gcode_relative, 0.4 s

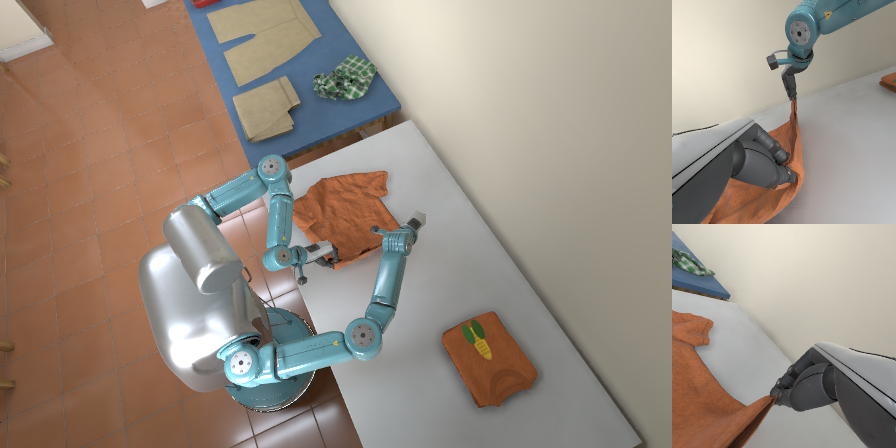R 722 -61 916, 12 21 -97, 93 31 18, 0, tips 10 45 124, 21 46 124, 5 53 127. L 439 -40 916, 23 -27 -93, -94 -32 -14, 0, tips 12 -41 125, 22 -50 126, 3 -52 126. Base. Camera 347 -535 2118, 12 46 -88, 87 -47 -12

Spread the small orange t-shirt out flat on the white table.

T1 G91 G1 X-1.6 Y-24.6 Z-26.0 A-1.3 B1.6 C0.0 S0.4
T2 G91 G1 X-1.6 Y-24.7 Z-25.6 A1.1 B1.7 C0.6 S0.0
